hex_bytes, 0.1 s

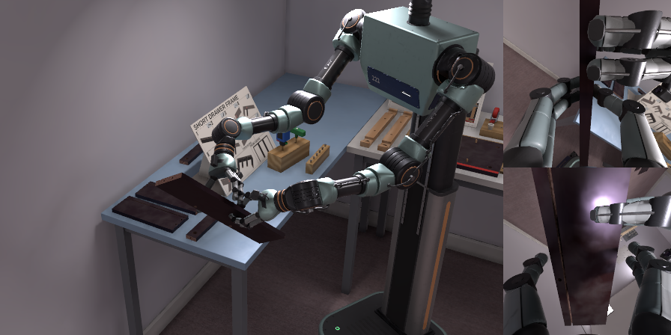R -90 963 1438, -7 50 -86, 80 -49 -35, 120, tips 0 -69 145, 12 68 147, -12 67 146. L -39 999 1439, -80 49 35, 9 -48 87, 8, tips 0 12 144, 12 -13 146, -12 -13 146. Base. Camera 1270, 0 51 86, 100 0 0

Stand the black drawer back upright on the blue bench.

80280475D8008008000CD8008008008008008008008008007FC7FA7FD800800800FFF800800800800800800800800800800800800
